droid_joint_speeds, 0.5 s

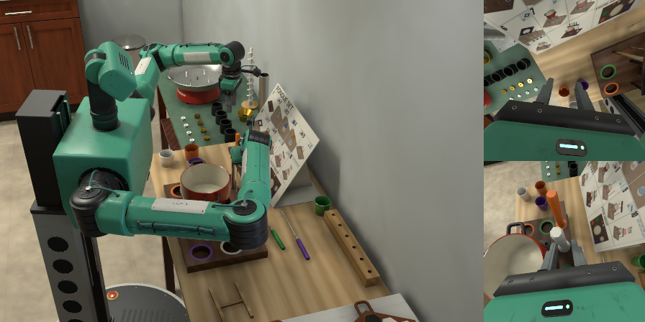R joints 97 15 -93 106 -69 50 156, 437 164 224, -20 61 -77, 95 32 1, 28. L joints 127 92 -107 124 101 -107 19, 382 474 253, 0 -1 -100, -25 -97 1, 44. Torso joints 571. Base. Camera 478 -1348 1309, -2 81 -58, 100 4 2

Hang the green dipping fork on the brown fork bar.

[0.00, 0.10, 0.14, 0.01, 0.07, 0.15, -0.41, 0.77, 0.00, 0.00, 0.00, 0.00, 0.00, 0.00, 0.00, 0.60, 0.000, 0.000, 0.000, 0.000]
